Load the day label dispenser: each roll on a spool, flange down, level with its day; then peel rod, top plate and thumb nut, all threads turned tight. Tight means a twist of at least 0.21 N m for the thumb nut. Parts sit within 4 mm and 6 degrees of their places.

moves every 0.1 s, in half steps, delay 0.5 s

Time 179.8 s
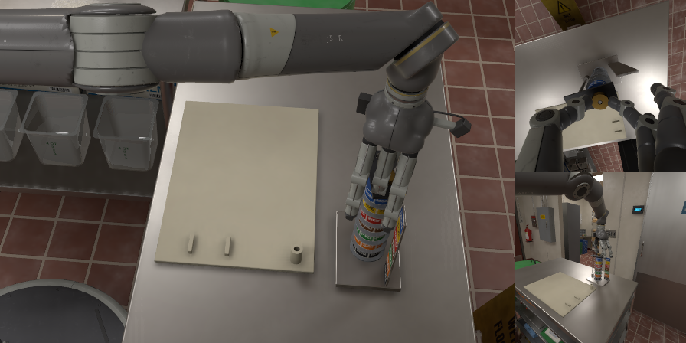C551 R555724429500600499464499407026t500474675i530595677m500523678r470594676e460639406

R500498502500594500500
R500498502500594500500
R500498502500594500500
R500498502500594500500
R500498502500594500500
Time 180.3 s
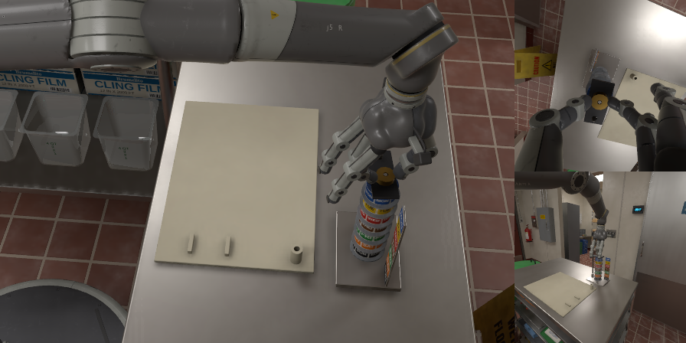C551 R554724429500600500400500491026t500473675i530595677m500523678r470594676e460634410

R498498502500594500500
R498498500500594500500
R498498500500594500500
R498498500500594500500
R498498500500586500500e501510488
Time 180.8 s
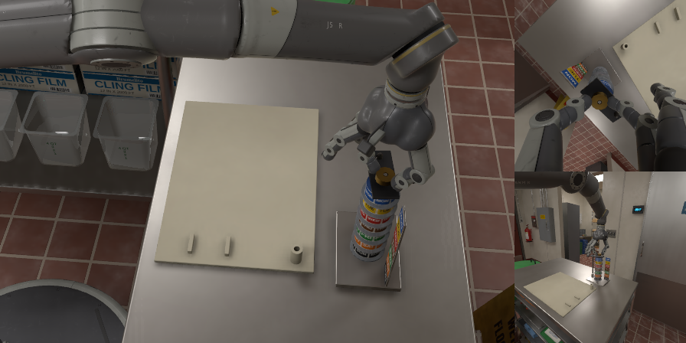C551 R554724429500600500426500567026t500473675i530595677m500522678r470594676e460633412

R498500500500576500500t500507498m500489496e500520478
R498498500500558500500t500503499m500496499
R498498500500538500500t500499500m500501500
Rt500498500m500501500e500502496
R498500500500496500500t500497500m500503500
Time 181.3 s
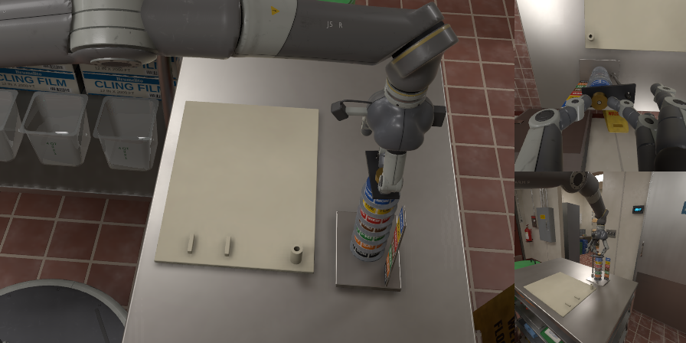C551 R555724429500600500509500600026t500473675i530595677m500522678r470594676e460633411

R498500498500470500500t500497500m500503500
R498500500500446500500t500497500i500504498m500505500r500504498
R500500502500428502500t500500499m500503500e502530482
R500500500498414500500t500501500i500513493r500512494
R500502496500408500500t500501500i500517490r500518490
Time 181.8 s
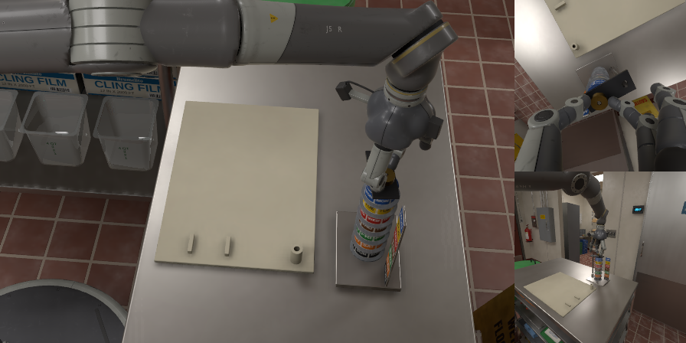C551 R554724430500600500554500584029t500471676i530595677m500524678r470594676e460635409

R500500500500402500500t500500501i500516490
R500500500500400500500i500515489r500513492
R500500500500400500500i500512491r500510493e499524486
R500500500500400500500i500509493r500509493
R500500500500400500500i500505496r500506495
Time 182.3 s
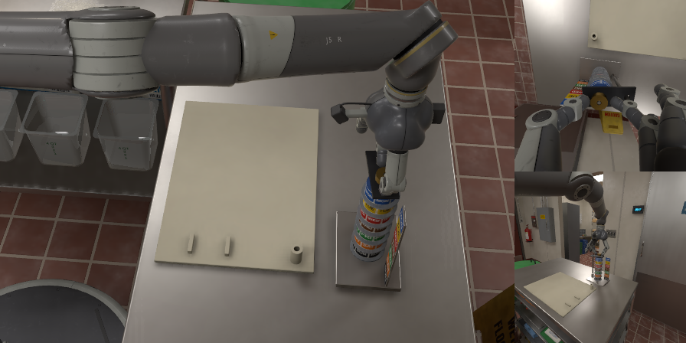C551 R554724429500600500491500600036t500469675i530603673m500528678r470602672e460639405

R500500500500398500500r500504496
R500500500500398500500i500501499e501524492
R500500500500400500500i500501499
R500500500500400500500r500501499
R500500502500400498500e503522492
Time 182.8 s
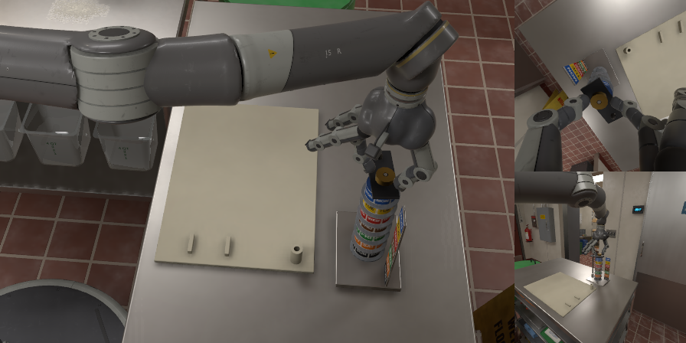C551 R554724429500600500413500549036t500469676i530623658m500528678r470621660e460645402

R500500502500400498500
R500500500500400500500
R500500500500406500500
R500502502500414500500
R498500500500412500500
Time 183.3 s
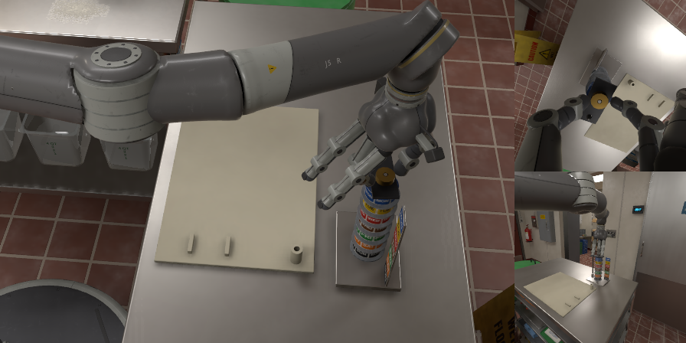C551 R554724429500600500412500453036t500469676i530624657m500528678r470624657e460651400

R500500500500406500500
R500500500500402500500e498524498
R500500502500400500500
R500500500500400500500
R500500500500400500500
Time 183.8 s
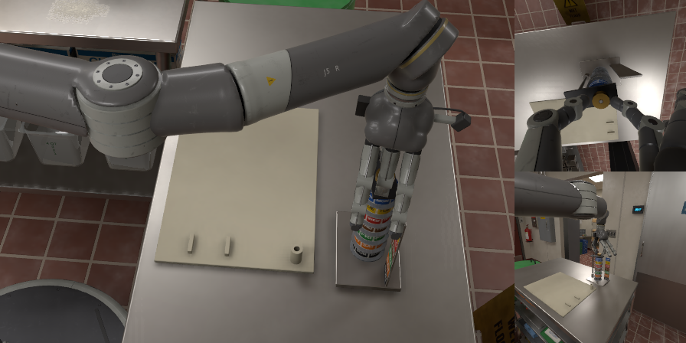C551 R554724429500600500484500401036t500469676i530625657m500528678r470624657e461656399

R500500500500400500500
R500500500500400500500
R498500500500404500500e500526502
R498500500500404500500
R500500502500404500500e501528508
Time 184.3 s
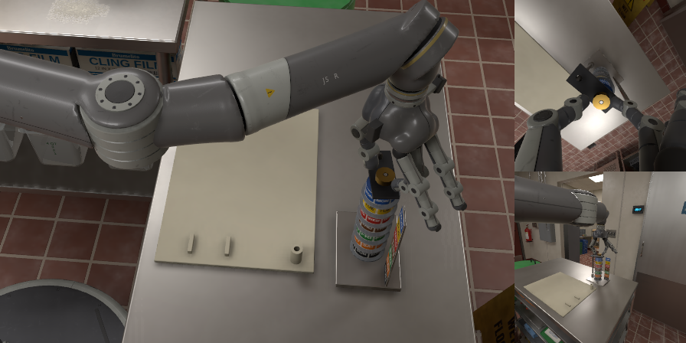C551 R554724429500600500572500431036t500469676i530625657m500528678r470624657e461662399

R500498502498412500500
R500502500498422500500t500502500m500497500
R500500498500442500500t500506500m500494500e501514506
R500500498500460500500
R500500500498478500500t500505500m500494500
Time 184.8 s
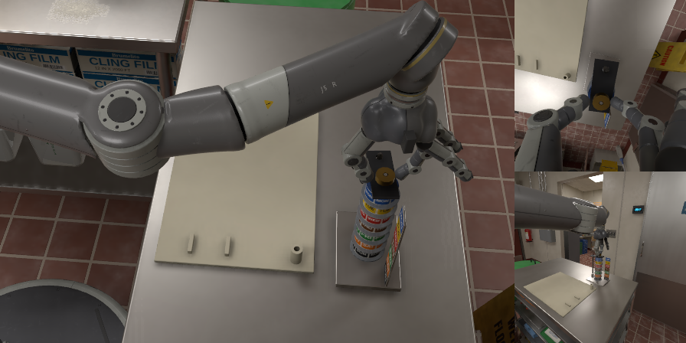C551 R554724429500600500598500520036t500469676i530625657m500528678r470624657e461667400

Rt500501500m500497499
R500500500500500500500t500504498i500498502m500492497r500499502
Rt500508497i500493506m500487495r500496504
Rt500509497m500485495r500493506
R500498500500520500500i500492506m500486495r500493506
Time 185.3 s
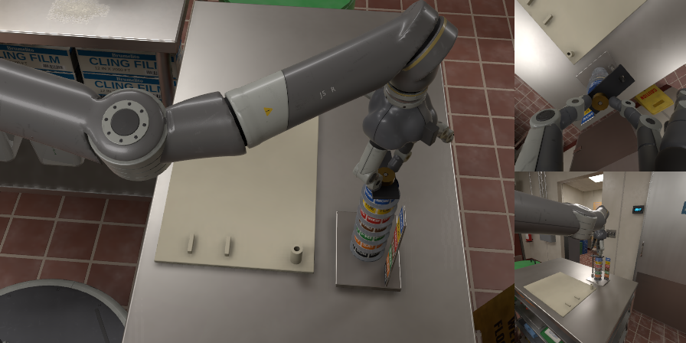C551 R554724429500600500572500570029t500473676i530625657m500525679r470624657e461672401

R500498500500548500500t500509497i500492506r500492506
R500498498500572500500i500492506r500492506
R500498498500590500500i500492505r500492506e498486496
R498498498500598500500i500492505r500492505
R498498498500598500500i500492505r500492505
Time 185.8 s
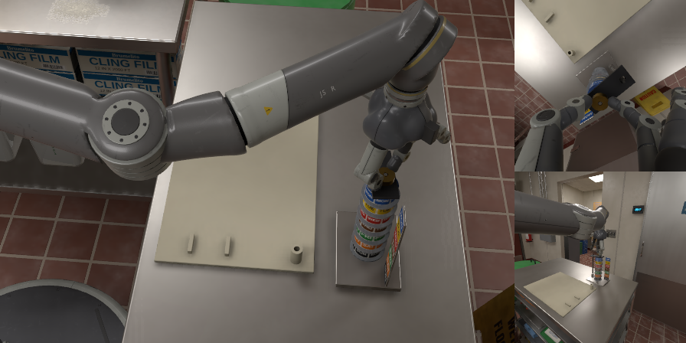C551 R554724429500600500569500572027t500474676i530620661m500523678r470621660e461672401

R498498498500598500500i500492505r500492505e498486496
R498498498500600500500i500492504r500492504
R498498500500600500500
R496498498500600498500
R496498498500600498500i500496502r500495502e499486492
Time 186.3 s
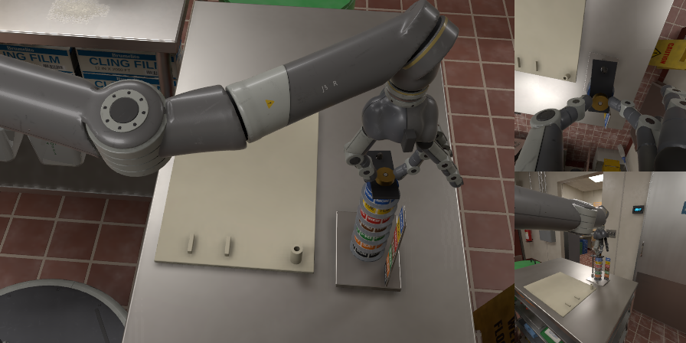C551 R555724430500600500600500509027t500474676i530608670m500524678r470610669e461668401

R496498500500598500500
R496498500500598500500
R496498500502600500500
R496498500502600500500e500484500
R496498502500598500500
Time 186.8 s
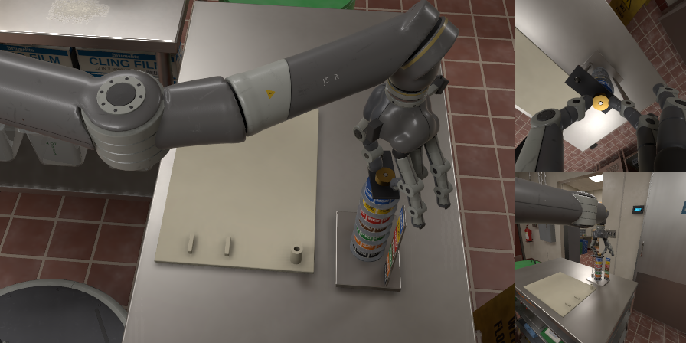C551 R555724429500600499563499422027t500475675i530598675m500524678r470599674e461662399

R496498502500598500500
R496498504500600500500
R496498504500600500500e500482504
R498498504502598500500
R498498504502598500500
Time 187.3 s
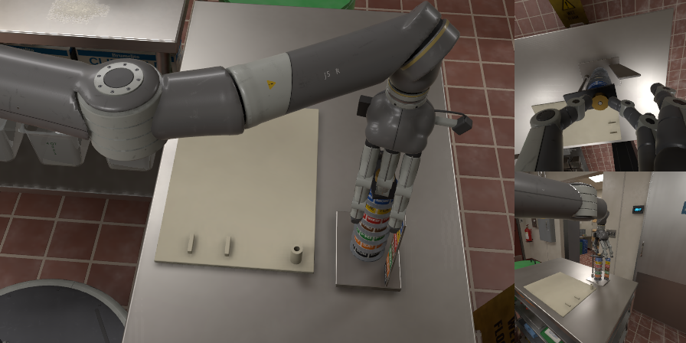C551 R555724429500600500462500407027t500474676i530595677m500524678r470595676e461658399

R498498504500600500500
R500498504500598500500e501482508
R500498504500598500500
R500498504500600500500
R502498504500600500500
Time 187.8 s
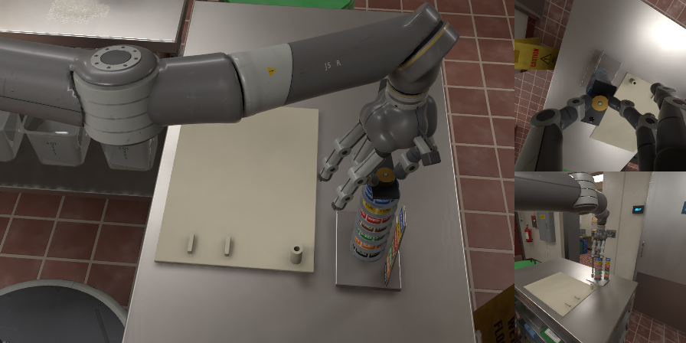C551 R555724428500600500402500479027t500474676i530595677m500523678r470595676e460652400

R502498502500600500500e501484512
R502498502500598500500
R502498502500598500500
R502498500500600498500
R504498500500590498500
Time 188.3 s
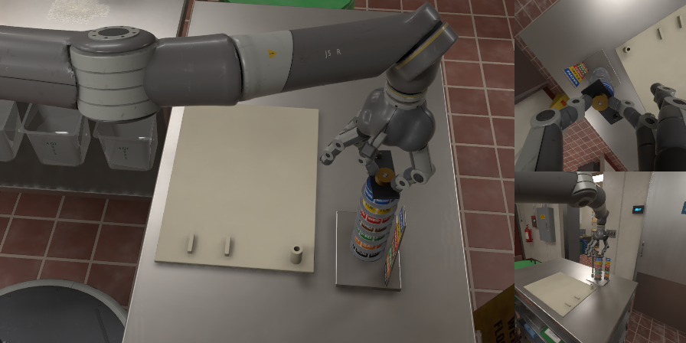C551 R554724429500600499428500569027t500474676i530595677m500523678r470595676e460645402

R504498500500578500500t500508498m500488496e501492512
R504498498500560500500t500504499m500494498
R502498498500542500500t500499500m500501500
Rt500498500m500502500
R502498498500496500500t500497500m500503500
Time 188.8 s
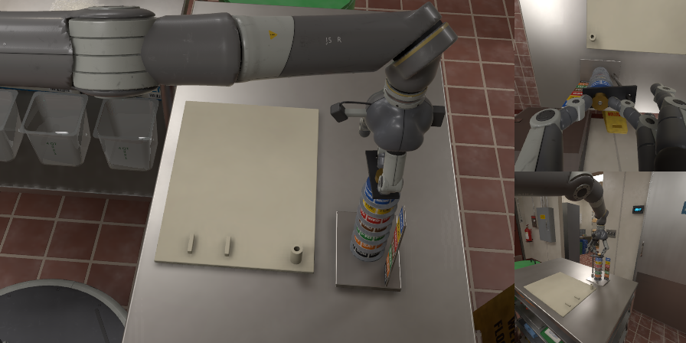C551 R554724429500600500515500599027t500474676i530595677m500523678r470595676e460640405

R500500500500472500500t500497500m500503500
R500500500500450500500
R500500500500426500500i500511494m500502500r500511494
R500500500500408500500i500517491r500517491
R500500498500400500500i500519489r500517490e500524482
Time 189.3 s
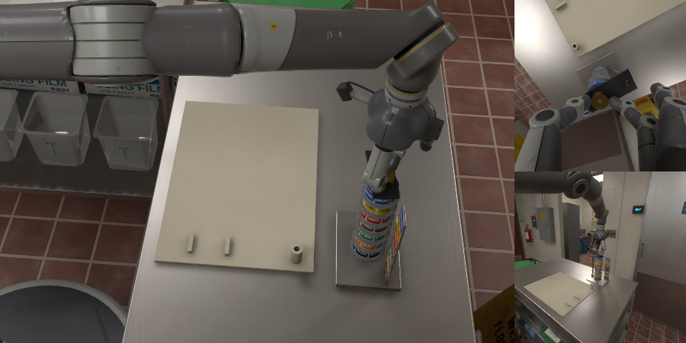C551 R555724429500600500553500585031t500472676i530595677m500526678r470595676e460637407

R500502500500400500500i500516489r500516490
R500502500500400500500i500512490r500513490
R500500502500398500500i500510492r500510492
R500498500500398500500i500507494r500505495
R500500500500400500500r500505496e501526490
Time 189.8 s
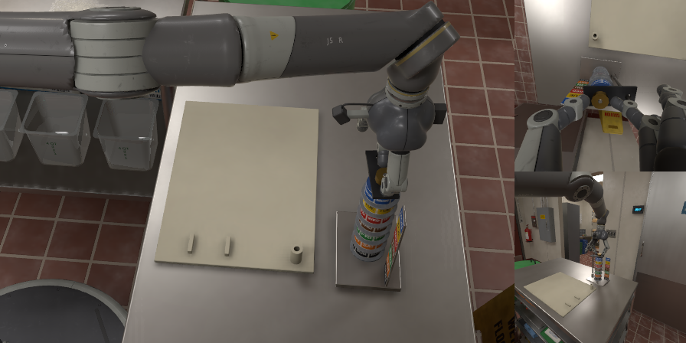C551 R555724429500600500490500600036t500469676i530607670m500528678r470607670e460640405

R500500500500400500500
R500502500500400500500
R500500500500400500500r500504496
R500500500500400500500
R500500500500400500500e497526492
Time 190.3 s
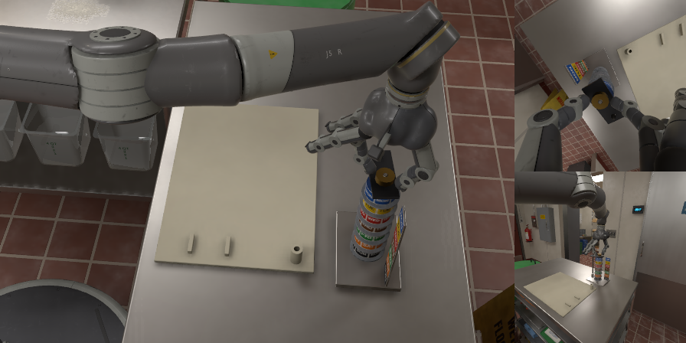C551 R555724429500600500411500546036t500469676i530623658m500529678r470619662e460646402

R498500500500400500500r500504496
R500500500500400500500
R500500502500400500500
R500500502500400500500e500522498
R500500500500400500500
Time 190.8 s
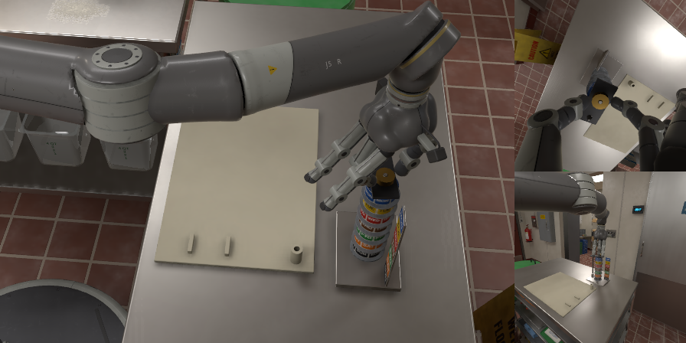C551 R555724429500600500408500460036t500469676i530624657m500529678r470622660e461652401

R500500500500400500500
R500500502500400500500e498524498
R500500502500400500500
R500502500500400500500
R500500500500402500500
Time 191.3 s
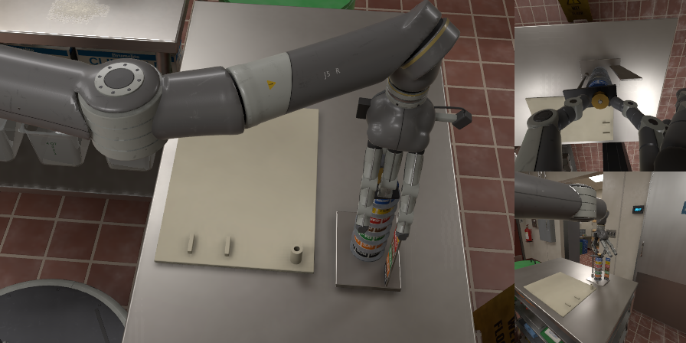C551 R555724429500600500492500400036t500469676i530624657m500529678r470622660e461658400

R498498500500404500500e502520502
R500500502500404500500
R500502500500404500500
R500500500500404500500e503518506
R498500500500408500500
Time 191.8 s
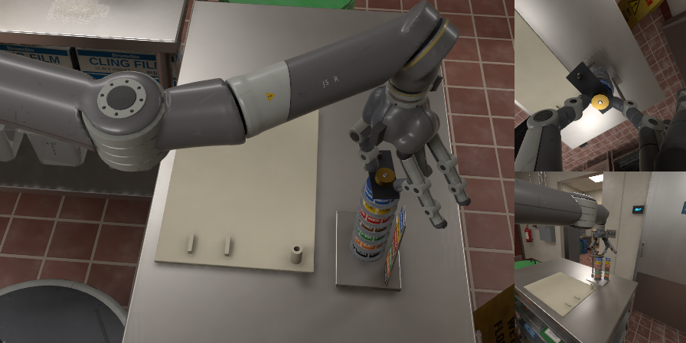C551 R555724429500600500579500438036t500469676i530624657m500529678r470622660e461664400

R500500500498416500500
R500498498498430500500t500505500m500495500r500503497
R500500500500448500500
R500500500500466500500t500505500m500495500
R500500500500484500500t500505500m500495500
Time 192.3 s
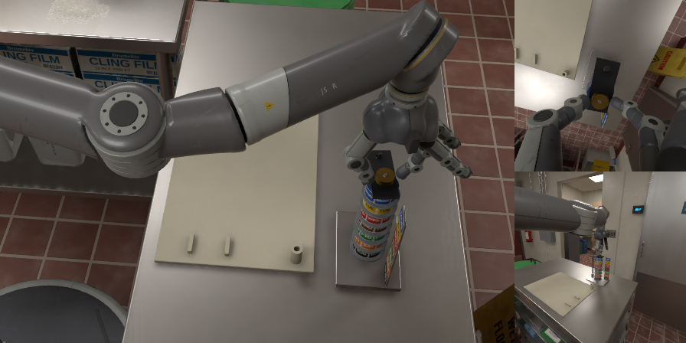C551 R555724429500600500598500518036t500469676i530624657m500529678r470622660e461669401

Rt500502499m500496499
Rt500505498i500496504m500491497r500501499
Rt500508497i500493506m500486495r500497502
R500500500500508500500i500493506r500493505e502508504
R500500500500530500500t500509497i500492506m500486495r500493505
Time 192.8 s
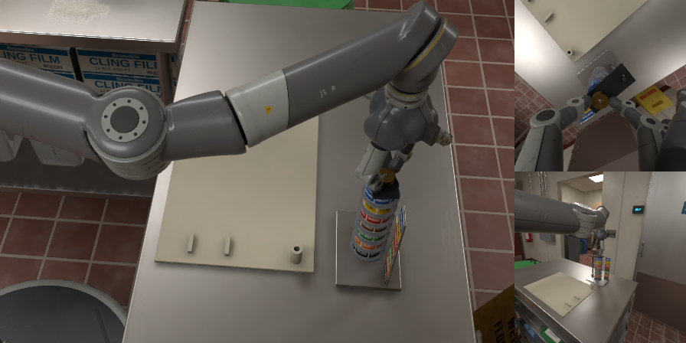C551 R555724429500600500569500572029t500473676i530624657m500525678r470621661e461671401

R500500500500556500500i500492506r500496503
R500500500500580500500i500492506r500499500
R500500500500594500500i500492505r500501499
R500500500500600500500i500492505m500487496e498486496
R500500500500600500500i500492505r500503498
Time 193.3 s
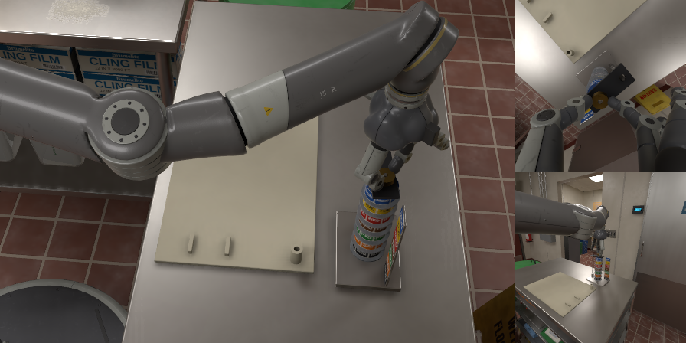C551 R555724429500600500571500571026t500474676i530619662m500523678r470614666e461672401

R500500500500598500500i500492505
R500498500500598500500e496484496
R500500500500600498500
R500500500500600498500
R500500500502600500500e498484498
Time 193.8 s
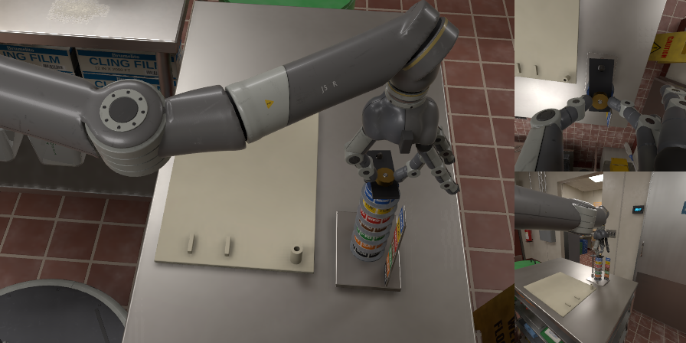C551 R555724429500600499600500491026t500474676i530606671m500523678r470604673e461668401

R500498500502600500500
R500500502500598500500
R500500500500598500500
R500498500500600500500e498486500
R500500500500600500500
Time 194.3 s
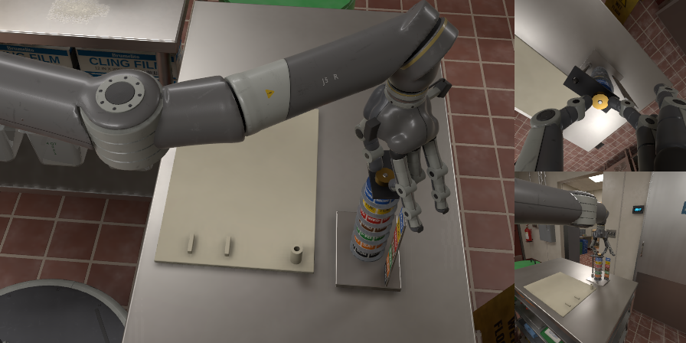C551 R555724429500600499549499413026t500474676i530599675m500523678r470604673e461662399

R500500500500598500500
R500498500500598500500
R500500500500600500500
R500500500500600500500e500482504
R500498500498598500500
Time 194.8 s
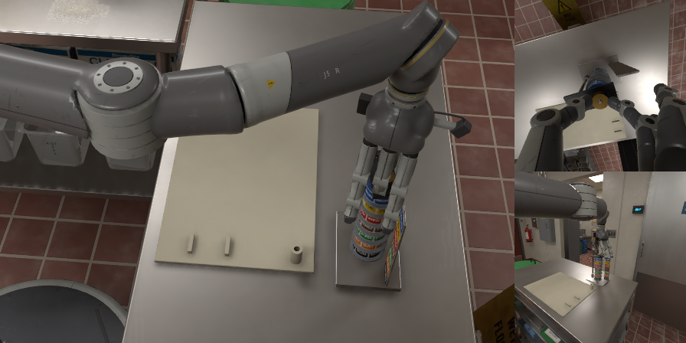C551 R555724429500600500455500411026t500474675i530599675m500523678r470604673e461657399

R500500500500598500500
R500500500500600500500e499484506
R500498500500600500500
R500500500500598500500
R500500500500598500500
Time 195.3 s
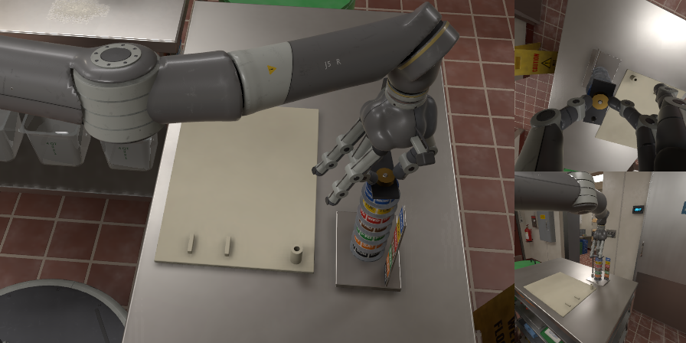C551 R555724429500600500401500487026t500474675i530599675m500523678r470605673e460651400

R500498500500600500500
R500500500500600500500e501484510
R500500500500598500500
R500500500500596500500
R500498500500586500500
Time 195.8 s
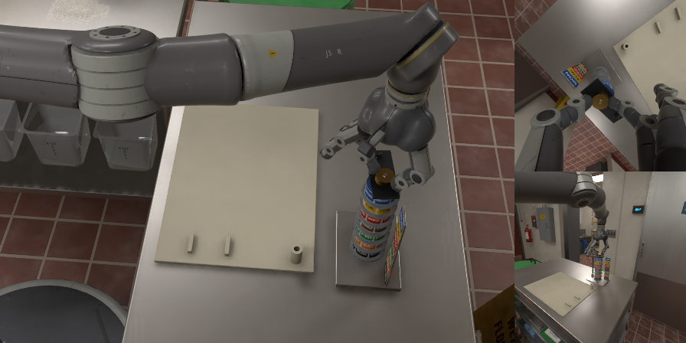C551 R555724429500600500433500574026t500474675i530599675m500523678r470605672e460646402

R500498500500572500500t500506498m500490497r500502499
R500500500500552500500t500502499m500497499r500501500
R500498500500532500500t500499500m500501500
R500498500500510500500t500498500m500502500
R498500500500488500500t500497500m500503500
